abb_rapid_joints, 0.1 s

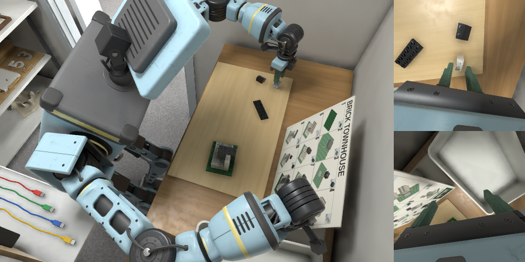R joints 132 34 -83 69 93 -106 67, 620 -268 213, -1 -1 -100, -52 -85 1, 110. L joints 127 52 -98 79 -87 86 0, 594 383 71, 0 0 -100, 46 89 0, 30. Torso joints 331. Base. Camera 490 -487 986, -16 51 -85, 97 23 -4
T_ROB_R: MoveAbsJ [132.5,34.2,-82.7,68.8,93.1,-105.8,67.2], vmax, fine, tool0;
T_ROB_R: g_MoveTo 110.0;
T_ROB_L: MoveAbsJ [126.6,51.7,-97.7,78.8,-86.7,86.2,-0.4], vmax, fine, tool0;
T_ROB_L: g_MoveTo 29.6;
Set_torso [331.1];
Set_base [0.0,0.0,0.0];

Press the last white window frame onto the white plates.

T_ROB_R: MoveAbsJ [133.0,34.1,-82.6,68.7,93.2,-106.2,67.2], vmax, fine, tool0;
T_ROB_L: MoveAbsJ [125.4,52.0,-97.8,79.3,-87.4,85.0,-0.1], vmax, fine, tool0;
Set_torso [327.0];
